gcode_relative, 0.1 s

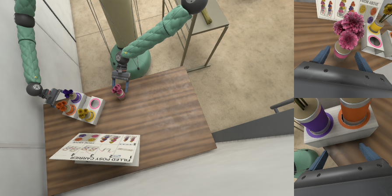R 788 -383 21, 24 59 -77, 92 -38 0, 100. L 765 29 97, 77 -24 -59, -30 -95 0, 79. Base. Camera 1168 248 1059, -32 -4 -95, 9 99 -7

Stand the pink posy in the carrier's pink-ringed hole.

T1 G91 G1 X0.3 Y-0.3 Z-0.4
T2 G91 G1 X6.3 Y-0.9 Z-4.5
